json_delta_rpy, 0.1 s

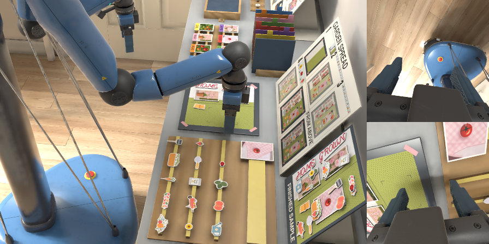R 532 -221 51, 0 0 -100, -38 -93 0, 81. L 301 290 38, 0 0 -100, 0 -100 0, 94. Base. Camera 167 -1175 953, 17 72 -67, 97 -23 0

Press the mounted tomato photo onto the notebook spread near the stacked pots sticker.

{"right": {"position": {"x": 9.4, "y": -20.6, "z": -0.1}, "rotation": {"roll": 0.1, "pitch": 0.1, "yaw": 0.2}, "grip": 0.89}}
